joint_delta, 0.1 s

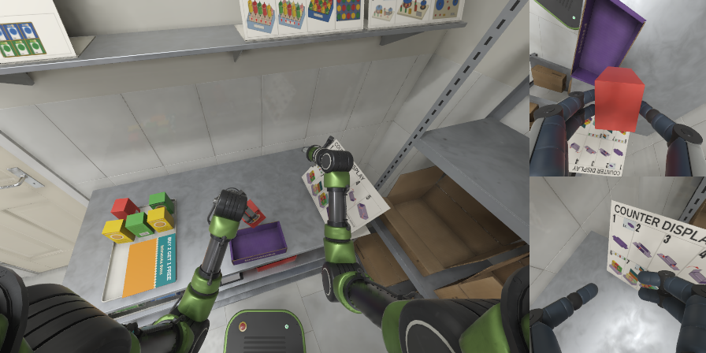R joints 0 17 110 17 -70 116, 694 -235 1153, 57 -31 -76, -59 -80 -11, 48, tips 0 -33 130, 12 32 131, -12 33 131. L joints -23 -1 129 -24 -90 -122, 485 68 1087, 21 -29 -93, 81 59 0, 52, tips 0 34 145, 12 -35 147, -12 -35 147. Torso joints 747. Base. Head 0 50. Camera 111 0 1748, 64 0 -77, 0 -100 0

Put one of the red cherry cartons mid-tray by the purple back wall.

R500500500500500500500t500499500i500500500m500500500 L431529427477488339485t500485497i500513498m500514498 B500500500
